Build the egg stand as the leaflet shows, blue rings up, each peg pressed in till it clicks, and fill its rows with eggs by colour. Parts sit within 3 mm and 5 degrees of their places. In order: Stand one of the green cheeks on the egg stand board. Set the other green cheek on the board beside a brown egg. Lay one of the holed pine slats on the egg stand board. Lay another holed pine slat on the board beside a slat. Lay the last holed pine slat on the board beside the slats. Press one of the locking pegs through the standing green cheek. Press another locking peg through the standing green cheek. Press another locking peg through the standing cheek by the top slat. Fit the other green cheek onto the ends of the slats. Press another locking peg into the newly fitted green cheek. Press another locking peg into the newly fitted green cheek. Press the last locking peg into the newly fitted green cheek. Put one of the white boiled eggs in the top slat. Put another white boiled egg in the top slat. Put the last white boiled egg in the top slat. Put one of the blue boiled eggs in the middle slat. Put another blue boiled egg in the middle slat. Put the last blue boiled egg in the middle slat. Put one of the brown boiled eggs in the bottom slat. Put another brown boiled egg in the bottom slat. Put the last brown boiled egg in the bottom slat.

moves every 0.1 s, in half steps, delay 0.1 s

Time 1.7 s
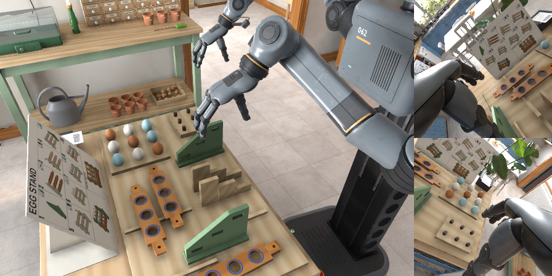C540 R503633524500600500405500469096t517487622i529606624m506607625r482607621e594535557 L508610398500600500595500531096t517513622i529394623m506393625r482393621e594601350

hold
B499500497
B496500489
B493500476
R503498503 L503498503 B489500463
R504498507 B486501452
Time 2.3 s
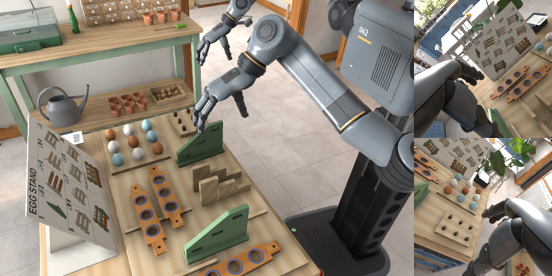C540 R506633528500600500404501472096t517487622i529606623m506607625r482607621e598535559 L508611402501600500596499528096t517513622i529394623m506393625r482393621e592601352

L503496508 B483501443
R503500503 B481501436
R503500501 B479501431
B477502425
L502500499 B476502421
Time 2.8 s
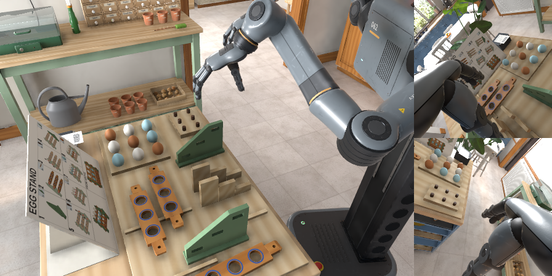C540 R533633559500600500400500493096t517487622i529606623m506607625r482607621e630535569 L507610435501600500600499507096t517513622i529394623m506393625r482393621e579601368

B475502420
B475502422
B476502424
B478502428
B480501435
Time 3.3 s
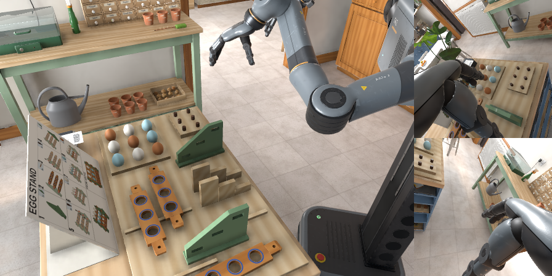C540 R585633592500600500403500525096t517487622i529606623m506607625r482607621e675535571 L521610483500600500597500475096t517513622i529394623m506393625r482393621e568601394

B482501442
B484501450
L497500497 B487501459
R497500499 B491501471
L497502497 B495500482
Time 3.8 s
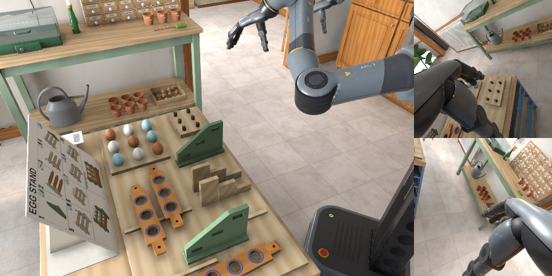C540 R619633603500600500410500543096t517487622i529606623m506607625r482607621e707535565 L536610508500600500590500457096t517513622i529394623m506393625r482393621e565601413

R493500498
R493500498 L494502496 B506500498
B517500498
B529500494
B539500491
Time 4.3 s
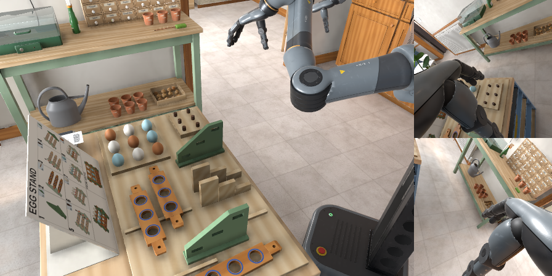C540 R620632604500600500411500545096t517487622i529606623m506607625r482607621e708535564 L536610510500600500589500455096t517513622i529394623m506393625r482393621e562601417

B548500489
B555500489
B560499488
B564499487
B565499488
